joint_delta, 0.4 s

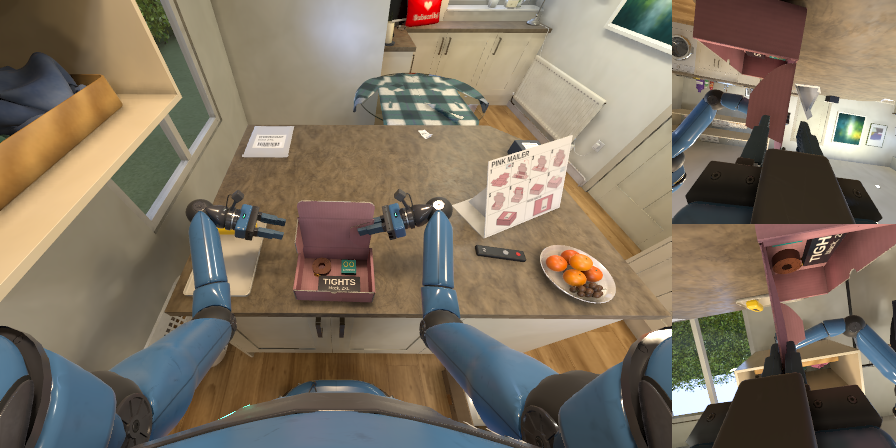R joints 9 22 87 74 -106 105, 551 -79 1101, -4 94 -34, -100 -4 0, 9. L joints 19 25 82 75 -113 100, 554 172 1098, 0 -94 -34, 100 0 1, 40. Torso joints 766. Base. Head 0 52. Camera 105 0 1686, 62 0 -78, 0 -100 0

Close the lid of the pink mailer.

R503463553497517445491 L500498507498500505500 B500500500
